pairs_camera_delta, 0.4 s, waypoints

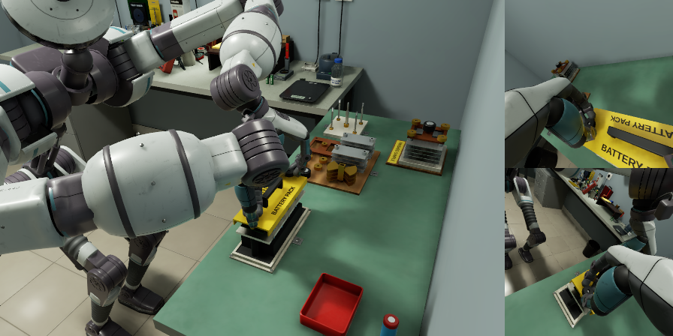R 0 99 836, 6 83 55, -1 -55 84, 13, tips 22 41 152, 34 75 154, 8 75 154. L 90 2 976, 5 85 53, -96 19 -22, 15, tips 21 -40 153, 34 -76 154, 8 -76 154. Base. Camera 674, -5 -84 -54

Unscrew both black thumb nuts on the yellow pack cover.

R: position x=+0 y=-1 z=+1 rotation rx=-3.0 ry=-38.1 rz=-23.9 grip=-13 thumb thumb_x=+1 thumb_y=+18 thumb_z=-6 index index_x=-2 index_y=-11 index_z=-4 middle middle_x=+0 middle_y=-9 middle_z=-4 | L: position x=+1 y=-1 z=+0 rotation rx=-1.2 ry=-37.9 rz=-24.0 grip=-14 thumb thumb_x=+1 thumb_y=-19 thumb_z=-6 index index_x=-2 index_y=+11 index_z=-3 middle middle_x=+0 middle_y=+7 middle_z=-3 | base forward=+0 left=+0 turn_left=+0.1
